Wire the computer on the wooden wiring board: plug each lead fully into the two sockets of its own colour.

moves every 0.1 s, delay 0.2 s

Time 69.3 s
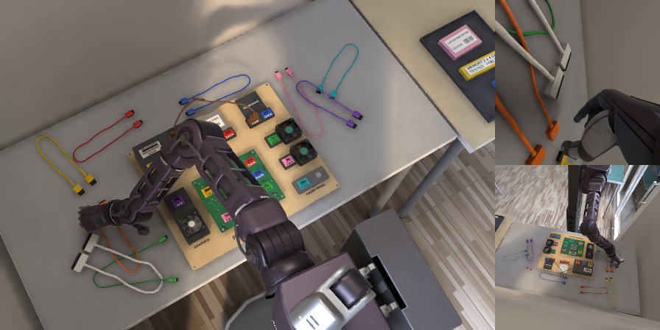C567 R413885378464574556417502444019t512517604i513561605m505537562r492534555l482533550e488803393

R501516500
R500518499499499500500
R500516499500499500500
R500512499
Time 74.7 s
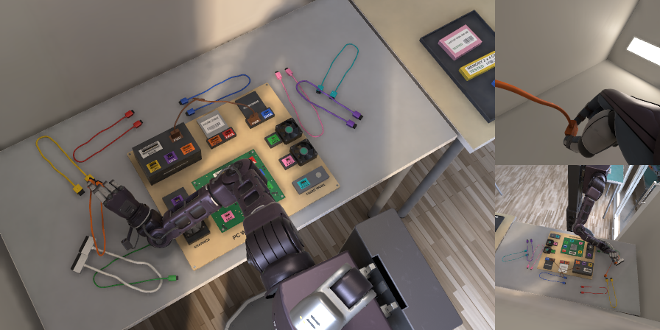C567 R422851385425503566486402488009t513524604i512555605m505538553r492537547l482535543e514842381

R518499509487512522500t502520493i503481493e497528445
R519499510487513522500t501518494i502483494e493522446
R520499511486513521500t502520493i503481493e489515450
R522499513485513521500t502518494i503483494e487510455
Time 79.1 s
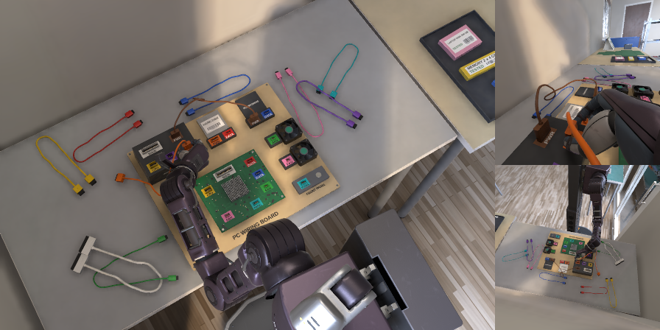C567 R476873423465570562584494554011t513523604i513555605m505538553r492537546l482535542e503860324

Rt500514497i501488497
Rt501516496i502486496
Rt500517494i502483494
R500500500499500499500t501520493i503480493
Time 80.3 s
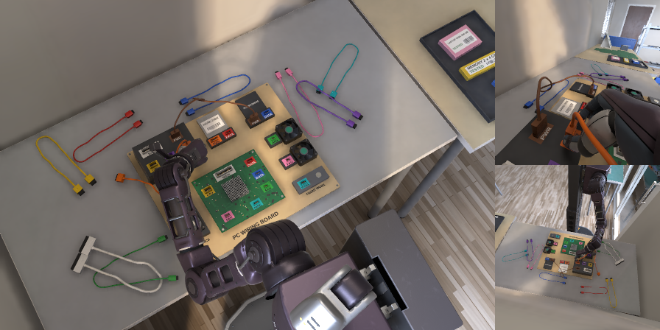C567 R476873423474584547584495554009t514524604i512555605m505538553r492537546l482535542e490855327

R499502501487501492500e473480512
R500502501488501492500e476481512
R500502500492500495500
R501502499496500498500
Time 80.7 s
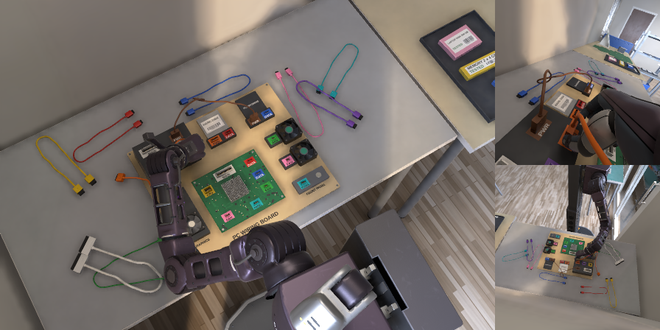C567 R476873423484593532584496553009t515524604i512555605m505538553r492537546l482535542e479847331

R501503498
hold
Rt501525490i505476490r500500501l500500501
R500505498t502534483i507467483e498498499
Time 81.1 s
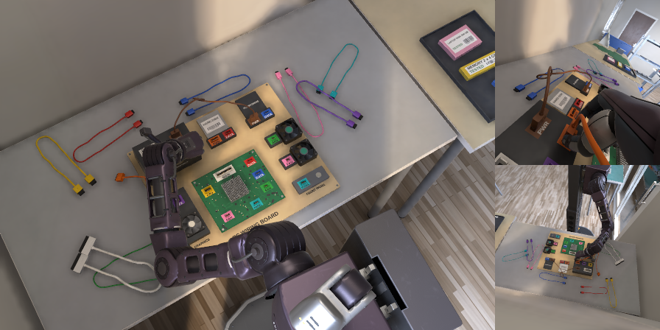C567 R476873423488596525584496554009t515524604i513555605m505538553r492537546l482535542e475844333

R500507498t502535482i507466482e496496498
R500508498i507466481e495496498
R499509498t502535482i507465481e496496498
Re498498499
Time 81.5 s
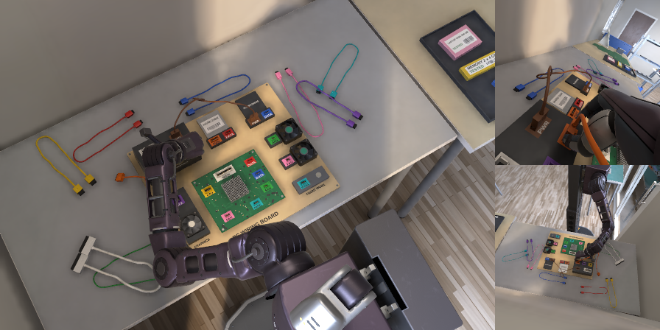C567 R476873423488596526584496554008t515525604i513555605m505538553r492537547l481535543e474843332

R500508499
hold
hold
R500509499e499499499
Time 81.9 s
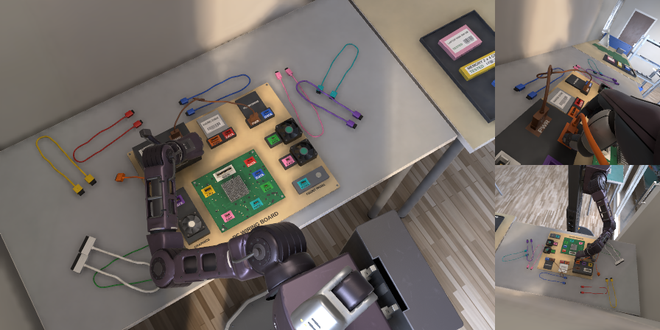C567 R476874423488596526584496554008t516526604i513555605m505538553r492537547l481535543e473842332

R500511499e497498499
hold
R500509499
R500502499e494494499
R500496499e488487499
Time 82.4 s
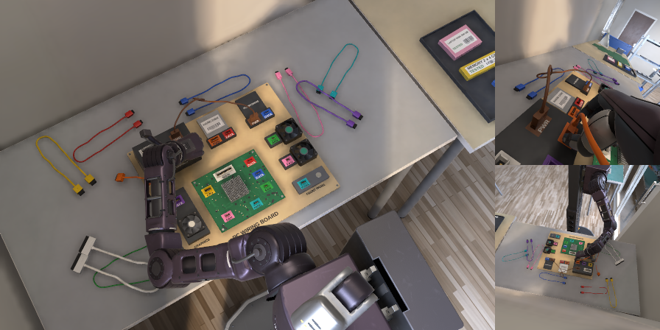C567 R476874423488596526584496554008t516526604i513555605m505538553r492537547l481535543e472841332

R500496500e490489499
R501497499
Rt503533484i507466483r500500499
Rt501528488i505471487l500500499
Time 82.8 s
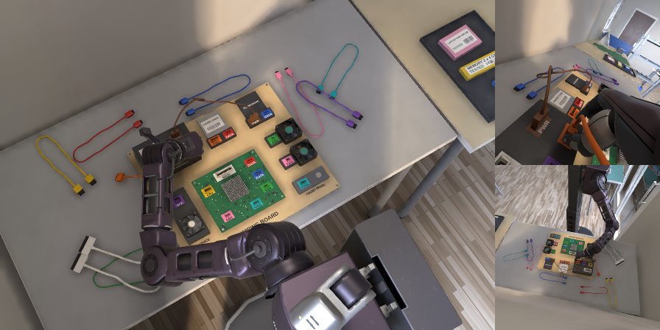C567 R475873423489596525584496554008t514526604i513555605m505538553r492537547l481535543e468838331

Rt502531485i506468484
Rt503536481i508464480
R500505498t503535482i507464481
R500512498
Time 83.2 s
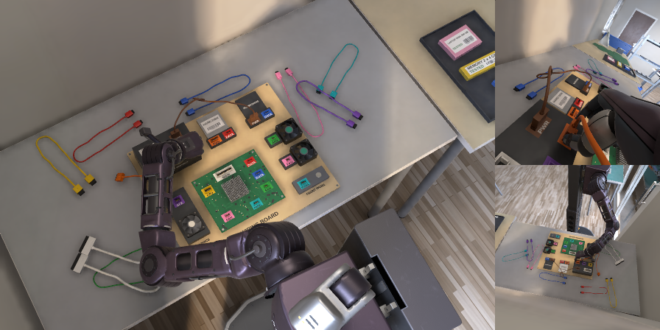C567 R475873423489596525584496554009t515525604i513555605m505538553r492536547l481535542e468838331

R500513498
R500513499
R500513499
R500511499t502533483i507465482
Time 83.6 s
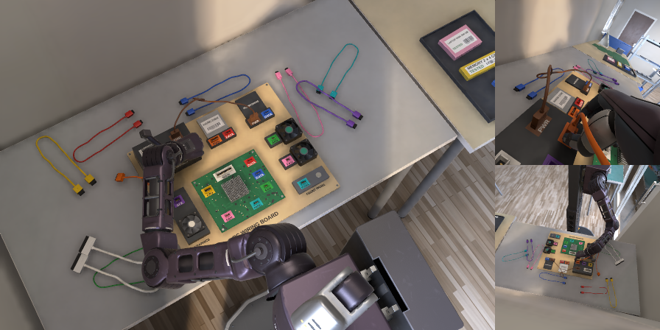C567 R475874423488596527584495554008t516526604i513556605m505538553r492536546l481535542e469838331

R500505499
R500499500
R501498500
R501499499
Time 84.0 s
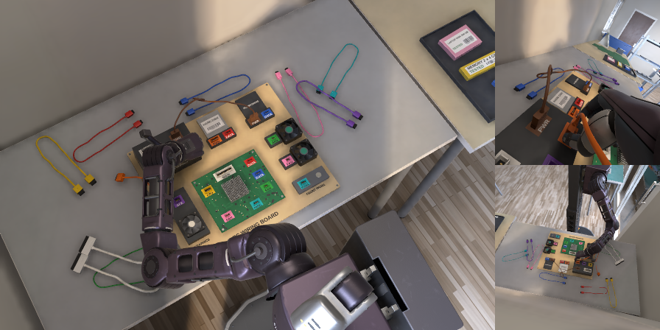C567 R475874423488596526584496554008t516526604i513556605m505538553r492536546l481535542e469838331

hold
hold
hold
hold
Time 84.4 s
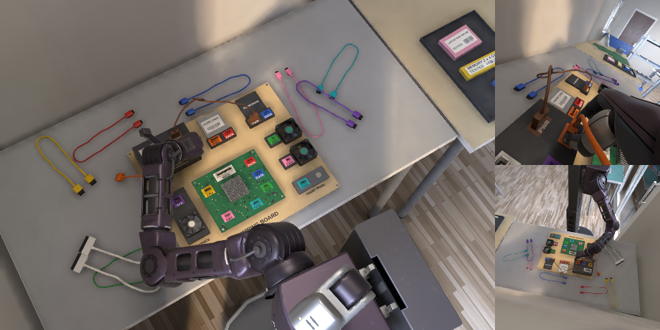C567 R475873423489596525584496554008t515526604i512556605m505538553r492536546l481535542e468838331

Rt502533484
R501497499t501523490i505474489m500500502r500499501l501500501
R502489497t498504498i501494498m500499503r500498505l501499505
R504478496t497489500i500508500m500499508r500498508l501497505
R510465497t497487500i500511500m500499505l501498506e485481500
R515463500t498487500i500511500e483477505
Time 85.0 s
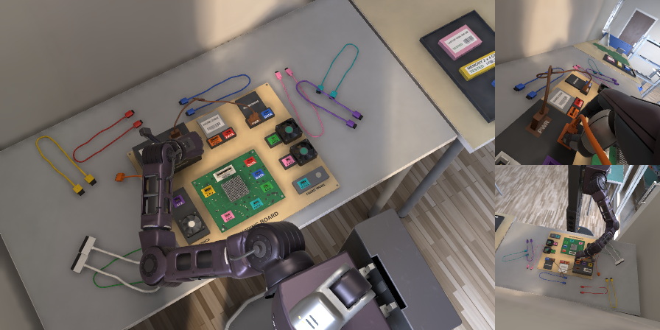C567 R476873423489596525584496554009t515525604i512556605m505538554r492535548l482535544e468837331

R515470503t500493500i500505500m500500502r500500502
R511479503t500499500m500500503
R506489501i500499500
hold
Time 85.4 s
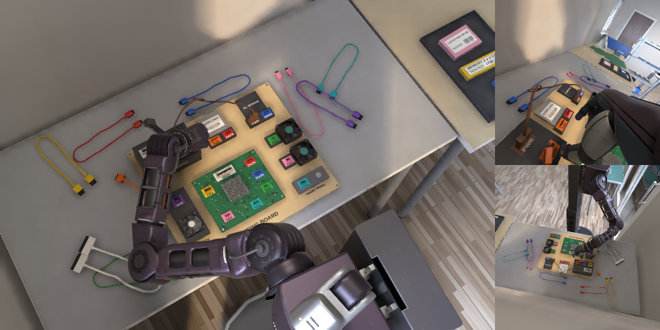C567 R481858423488596525584496554027t512512604i512567605m505536560r492534555l482532549e462829332

R501499499
hold
hold
hold
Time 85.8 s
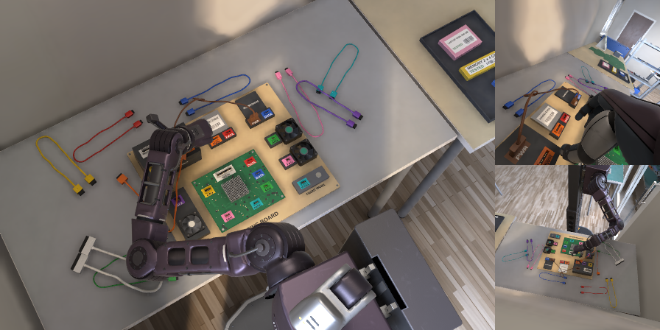C567 R482856423489596525584496554026t512513604i512566605m505537562r492534555l482532550e462829333

hold
R501500500
hold
hold
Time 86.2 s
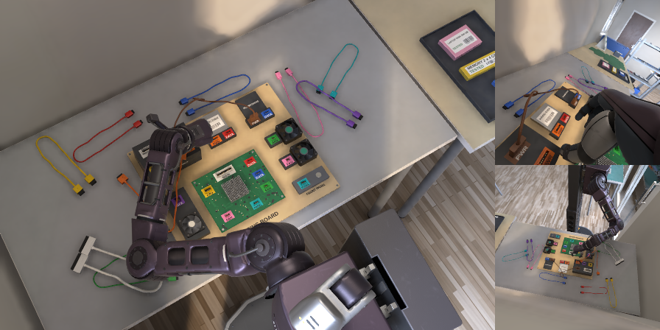C567 R482856424489596525584496554026t512513604i512566605m505537562r492534555l482532550e462829333

hold
R501488500501498499500t500502500i500498500e494490500
R501478502503495497500t501507500i501493500m500500499r500500499e490484499
R500482507507489494500t500502500i500498500m500500501r500499500e498497496
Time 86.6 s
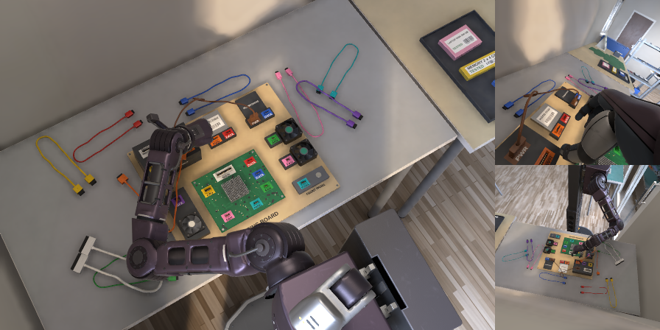C567 R482855424489596525584495554025t512513604i512566605m505537562r492534555l482532550e461828333

R498492511511482490500t501506499i501494499m500500499r500500499
R497498511513478487500t500499500i499500500m500500501r500500501
R497500509513478486500
R496500507512479486500t500498501
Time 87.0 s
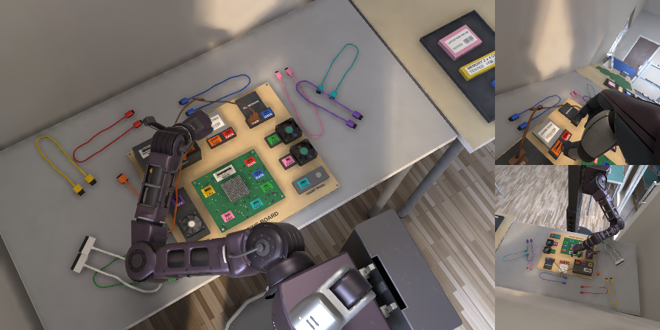C567 R481850428494593536568477570017t513518604i513560605m505536562r492534555l482532550e464832330

R494500506511479486500i500501500
R492500504511479485500
R492501502511479484500
R492501501511479483500
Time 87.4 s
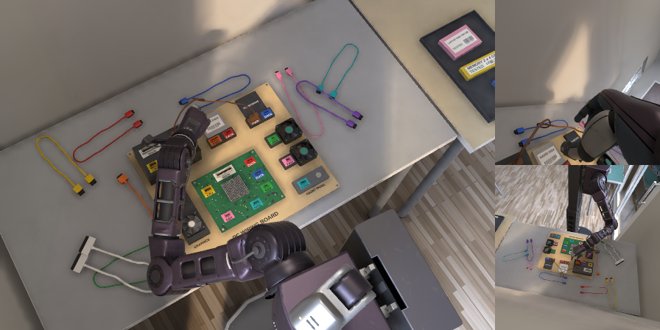C567 R479850431500588548541456580020t513516605i512562605m505536563r492534556l482532550e472841327

R491500500510479483500
R491500498510480483500e545527505
R491501497510480483500e549525509
R491501495509480482500e550520511
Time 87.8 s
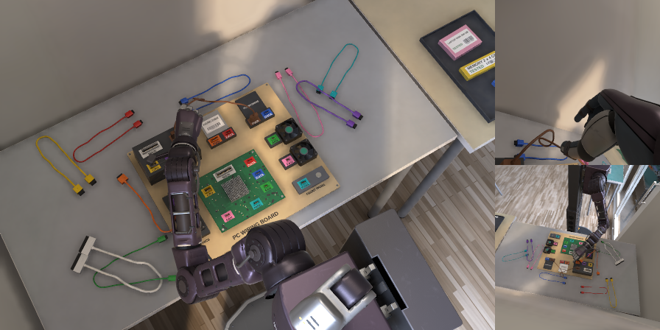C567 R475850432504579561504439579020t513516605i513562605m505536563r492534556l482532550e487853326

R491501494509481482500e548514513
R491500493509481482500e547511515
R491500492509480482500
R492500491508480482500
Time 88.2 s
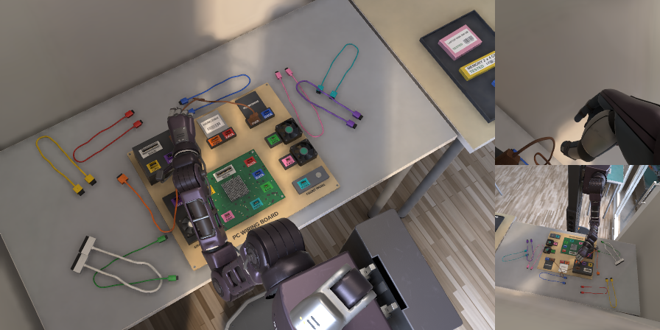C567 R471850431505568573465433565020t513516605i513562605m505536563r492534556l482532550e507861330

R494501491508481481500
R495500490508481481500
R496500489508480481500
R498500488507480481500
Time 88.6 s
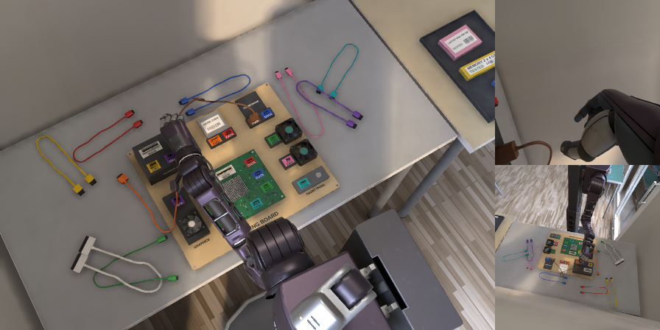C567 R468850427500557582429442540020t513516605i513562605m505536563r492534556l482532550e531863341

R500500487507480481500
R502501486507481481500
R504503486506481481500
R507506486506480481500
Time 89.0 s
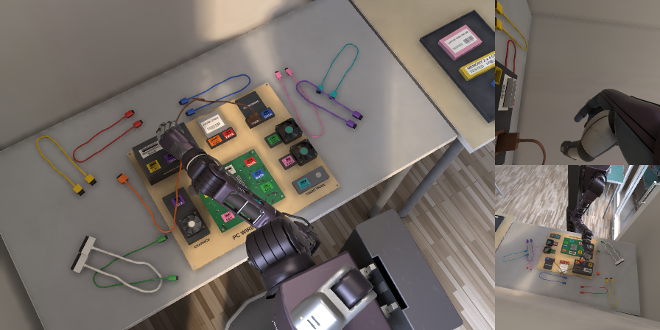C567 R468850423491549586408463511020t513516605i513562605m505536563r492534556l482532550e551855354

R510512486505480481500
R512523487504482483500
R512532490503486486500
R507533493501492492500
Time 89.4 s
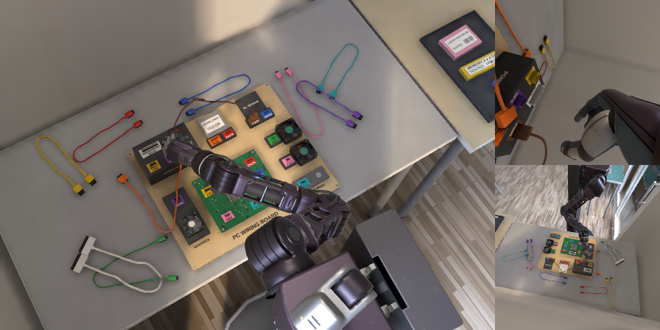C567 R471854418481546586402486486020t513516605i513562605m505536563r492534556l482532550e563844364

R502528496
R499515498
R499505499
hold
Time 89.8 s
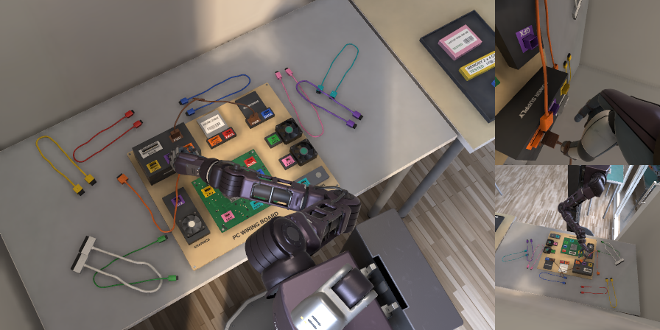C567 R473867416477547585403496476020t513516605i513562605m505536563r492534556l482532550e569840365

hold
R500499499
hold
hold
R499499499
hold
R499499499
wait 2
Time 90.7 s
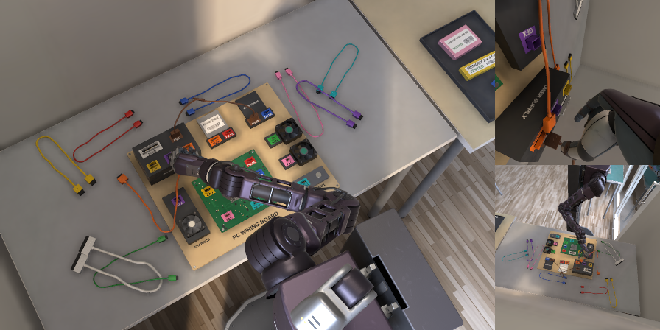C567 R473867416477547585403496476020t513516605i513562605m505536563r492534556l482532550e569840365

R501505499500499502500
R502511499499498505500
R501516500499497507500
R500518500498496508500
R499516500
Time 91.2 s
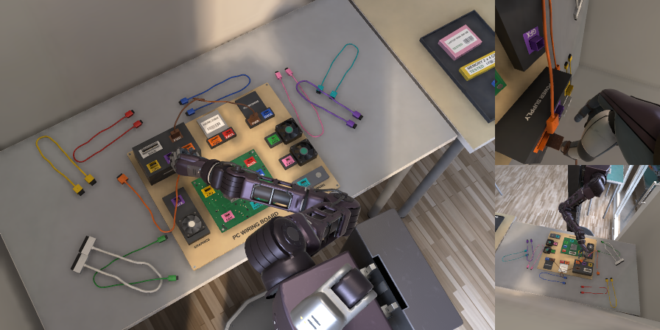C567 R473869416474547584404492475020t513516605i513562605m505536563r492534556l482532550e569841363

R499512499500499502500
R499507499
hold
hold
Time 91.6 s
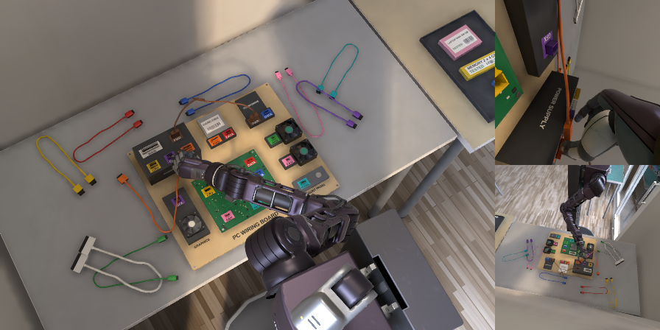C567 R473875416468546583405485471020t513516605i513562605m505536563r492534556l482532550e568843360

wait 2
Rt501505500i500495500
hold
Rt501505500
Rt500505500i500495500
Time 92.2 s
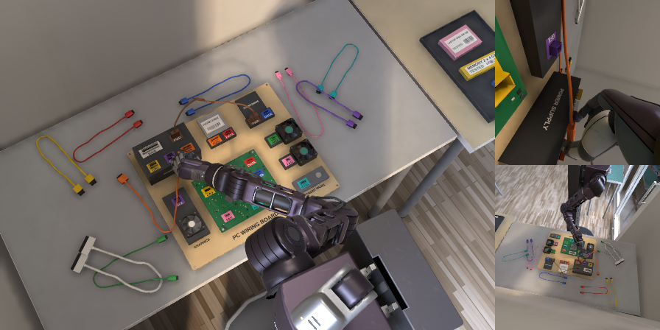C567 R473876416468546583405485471017t512518605i513560605m505536563r492534556l482532550e568844360

Rt500505500i500497500
Rt500501500i500499500
Rt501508498i501492498m500500499r500500499
Rt502515495i502484495m500500497r500500497l500500498
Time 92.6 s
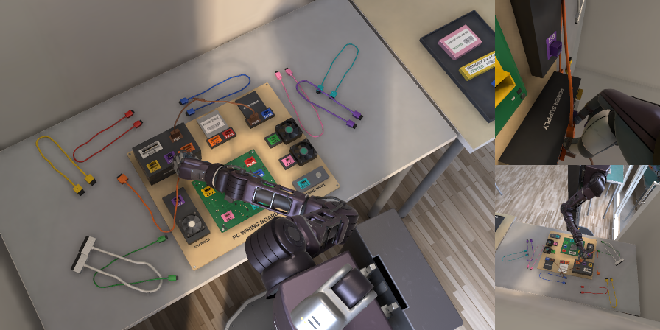C567 R473876416468546583405485471012t512522605i513558606m505536563r492534556l482532550e568844360

Rt502520493i503479493
Rm500500497l501500498
R500498498t502520493i503479493m500500497r500500498l501500498
R500496498r500500498
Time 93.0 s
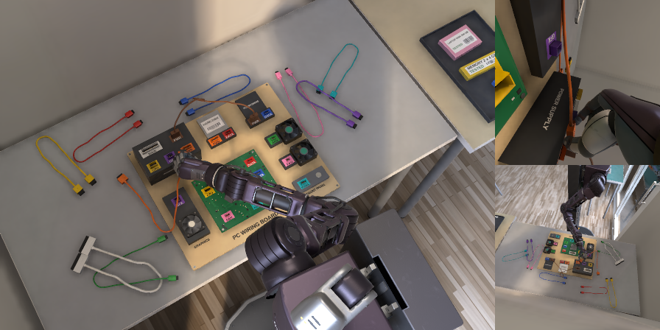C567 R473876416467546583405485471009t512524604i512556605m505537560r492534553l482533548e568844360

R500493498t503519493m500500497r500500498l500500498
R500488499t503518494i503481493r500500498l500500498
R500487499
Rm500500498r500500498l500501498
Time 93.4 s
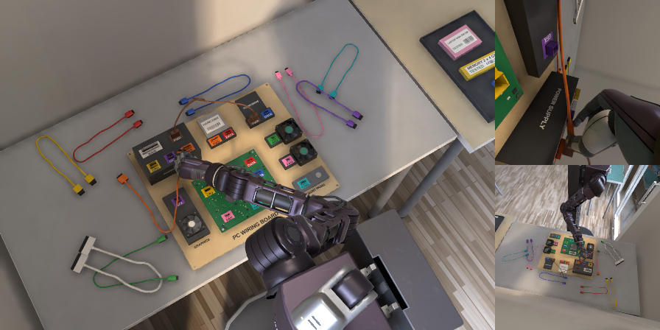C567 R473874416468546583405485471005t511527603i513553605m505537557r492534551l483533546e569842361

hold
Rt502511496i502490496m500500498r499501498
Rt500496503i499505503m500500508r499500506l500499506
Ri499504503
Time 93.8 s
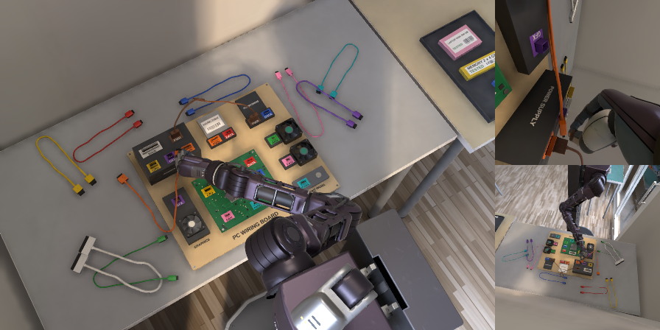C567 R473871416468546583405485471000t513536601i514543602m505537555r492534549l482533544e570842361

Rt500498502i499502502r500500506
Rt500502501i500498501
Rt500504500i500496500
Rt500504500i501496500
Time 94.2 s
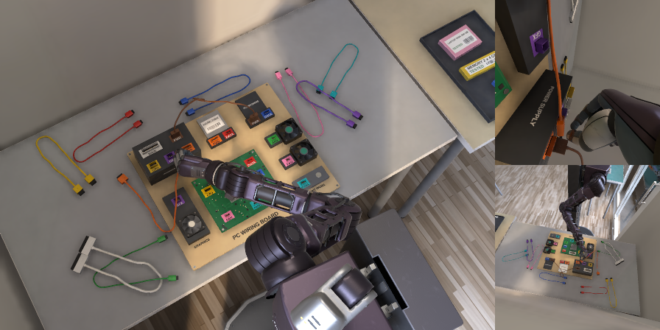C567 R473871416468546583405485471000t513532604i513547605m505536562r491534555l482532549e570842361

Rt501507498i501492498m500500499
Rt502515494i503485493m500500497r500500498l500501498
Rt502522490i504478489l501500498
Rt501513495i502486494m500500497r500500497l501501498
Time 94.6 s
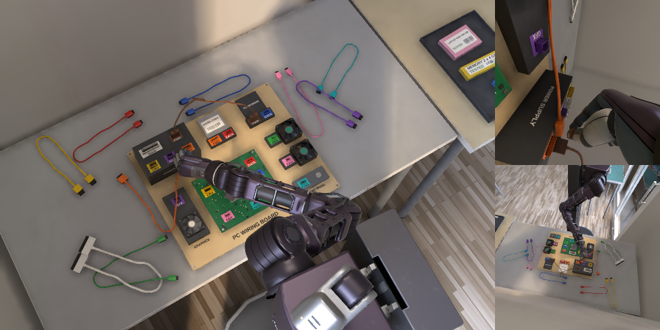C567 R473871416468546583405485471000t513535604i514544606m505537562r492534555l482532550e570842361

Rt501503499i501496499m500500497l501501498
Ri499497499r500500498l500500498
Rm500500498l500500499
R499499497497499497500t503499500i499500500m500499500
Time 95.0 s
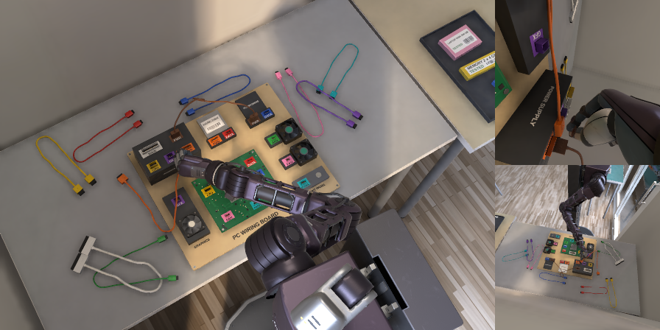C567 R473871416468546583405485471000t510539603i519540605m505537559r492534553l483533547e570842361

R498498495493498494500t503493500i500507501m500500503r500500502l500500501
R497498494491498492500t503488500i499511500m500500505r500500504l500499502
R496499493491498491500i499511500
R497500493491498491500i498507500r500500502
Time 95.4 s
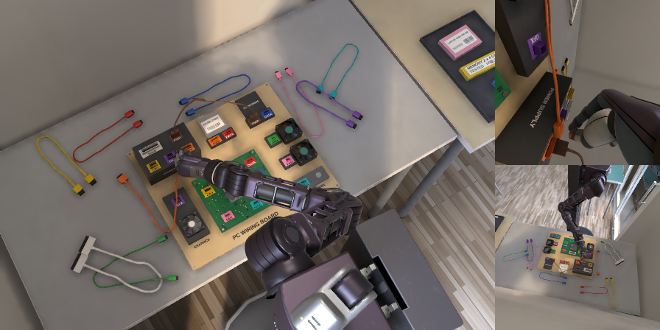C567 R473871415469553579405488471000t511533604i515545606m505536559r492534552l482533547e570836368

R497501493491498491500m500500501l500500501
R497503493491498491500i499500500e493482522
R497503494491498492500t500500501l500500501e492487517
R498506495494499495500i499500500
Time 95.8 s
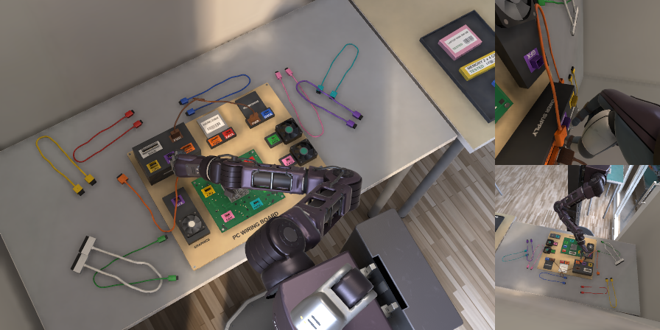C567 R472872412475566571405497469008t512524604i513554606m505536562r492534555l482532549e568828379

R499510497i499500500l500501501
R499511498t500501500
R500510499
R500506499
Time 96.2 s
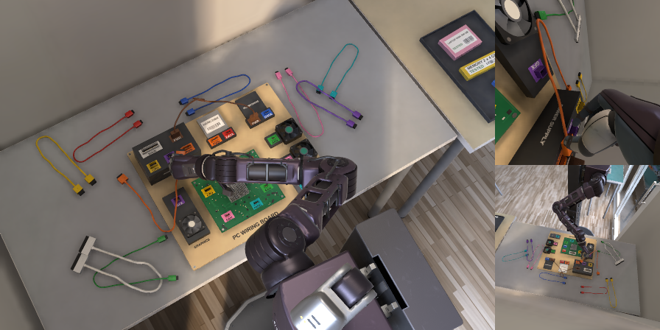C567 R471875411478572565405500468008t512524605i513554606m505536562r492534555l482532549e567827380

hold
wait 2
R499500499i500499500
R499501499
Ri500499499
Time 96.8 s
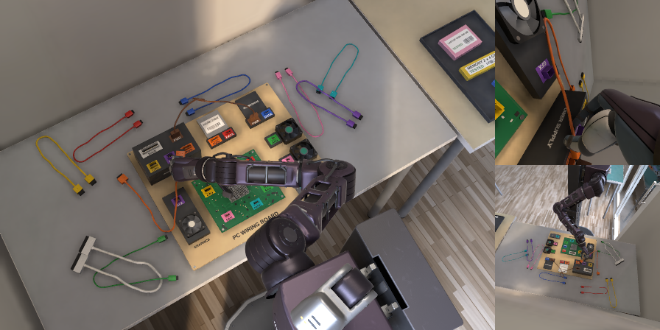C567 R472878411478572565405500468008t512525605i513554606m505536562r492534555l482533550e566829380

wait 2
Ri500501501
Rt500505500i500498501
Ri500497501
Rt500505500i500495500
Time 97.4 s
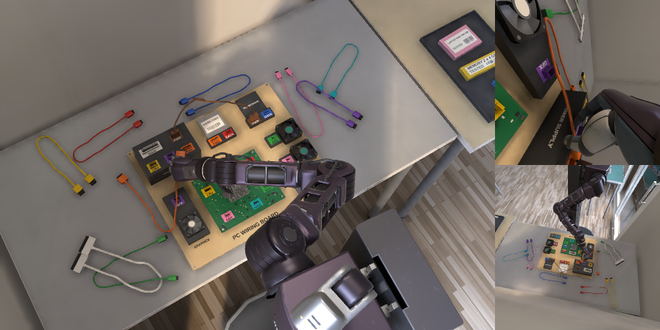C567 R471878411478572565405500468006t512526605i513553606m505536562r492534555l482533550e566829380

Rt500505500i501494500
Rt500505500i501493500
Rt500505500i501493499
Rt500506500i501492498
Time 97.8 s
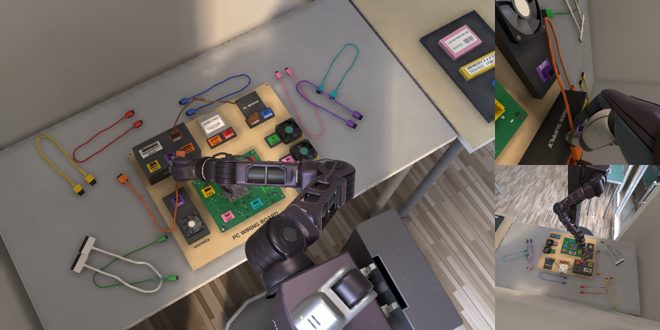C567 R471878411478572565405500468000t512531605i513547606m505536562r492534555l482533550e566829380

Rt500507499i501493498
hold
Rt501513495i502485495m500500498r500500499l501500499
Rt502519492i504479491m500500497r500500497l501500498
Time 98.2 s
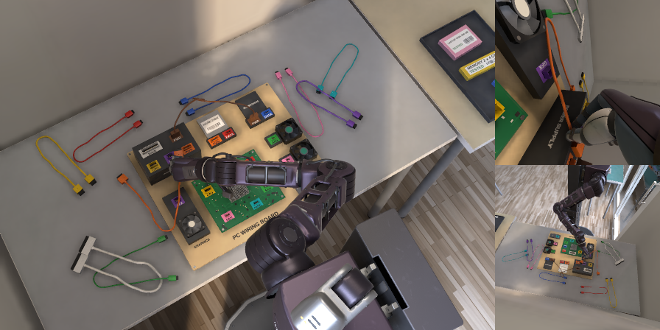C567 R471878411478572565405500468000t512533606i514546606m505536562r492534555l482533550e566829380

Rt502521491i504477490
R499499499m500500497l501500498
R499496499m500500497r500500498l500500498
R499493499r500500498
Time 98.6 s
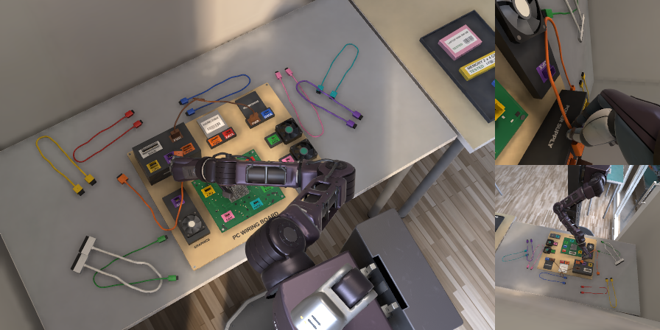C567 R471878411478572565405500468000t513534605i514544606m505537559r492534553l483533548e566829380

R499487498m500500497r500500498l500500498e502496502
R499483498r500500498e502498500
R500487498m500500498r500500498l500501498e502499499
R500495499m500500498r500500498e501500500
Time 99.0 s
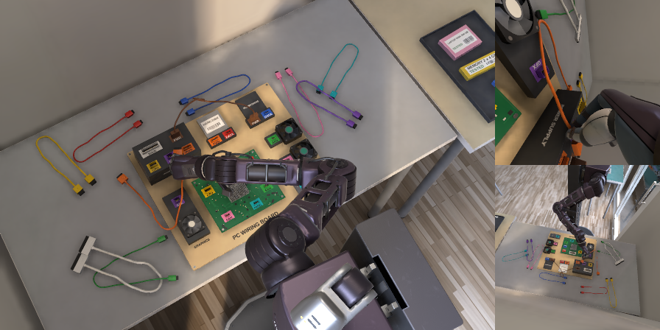C567 R471873411478572565405500468000t513534605i514544606m505537556r492534550l482533546e567828380

Rr500501498l500501498
Rm500501498
hold
Rr499501499l500501499
